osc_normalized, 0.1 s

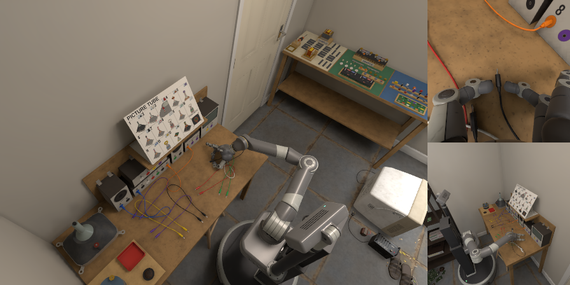R 618 -165 9, 47 45 -76, 77 -63 11, 20, tips 0 -22 158, 30 123 159, 0 20 160, -30 125 157. Camera 117 593 1460, 33 -49 -81, -77 -63 7

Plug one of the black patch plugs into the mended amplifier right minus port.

[0.000, 0.000, 0.000, 0.000, 0.000, 0.000, 0.73, 0.000, 0.000, 0.000, 0.000, 0.000, 0.000, 0.000, 0.000, 0.000, 0.000, 0.000, 0.000]
